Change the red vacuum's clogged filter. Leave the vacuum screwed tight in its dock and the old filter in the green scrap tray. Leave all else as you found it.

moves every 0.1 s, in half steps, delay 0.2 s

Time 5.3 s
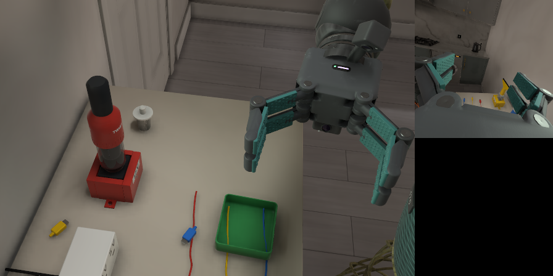C548 R527584315466507406406504535112e597549474

hold
R494504507504500499500
R486510518507502497500
R473518534515502494500
R462526551522504491500
R447534568527506487500
R442538577531506486500e441608573
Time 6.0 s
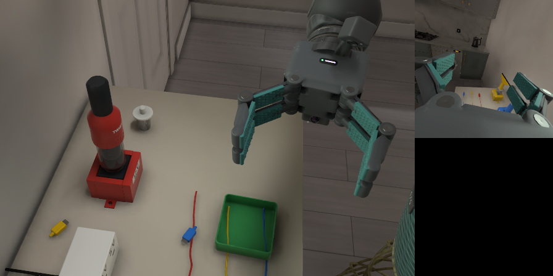C548 R522588321464518408407504537112e592558482

R440540577533504485500e453590555
R442540577533504485500e470560533
R443540574533504485500
R444540576533506485500
R442540577535506484500
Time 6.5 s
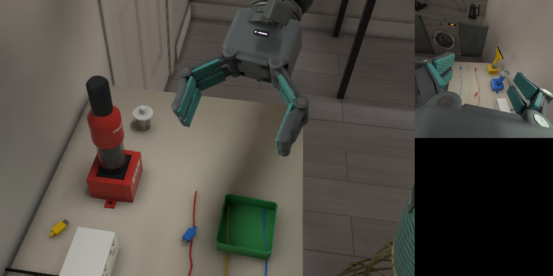C548 R506599342464548420410505543112e581578496

R441540575535506484500
R441540575535506484500
R442540577534506482500
R442538577532506483500
R442538577532508483500
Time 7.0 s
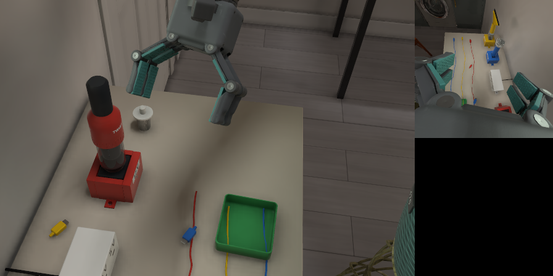C548 R490609363470574440413504548112e578580494

R439538575534508482500e483478462
R439538575534506482500e479478457
R442538577534506482500e472484457
R441538579534506482500
R440538577534506482500
